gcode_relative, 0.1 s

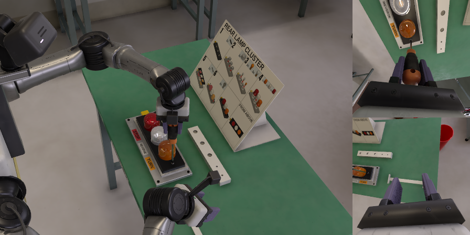R 500 -328 1061, 70 16 -69, 23 -97 0, 48. L 550 -19 1033, 0 -1 -100, 89 -45 1, 31. Base. Camera 171 -854 1979, 30 65 -70, 91 -41 1

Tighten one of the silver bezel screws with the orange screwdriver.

T2 G91 G1 X-0.6 Y-0.8 Z0.0 A0.4 B-0.3 C-6.2 S0.0
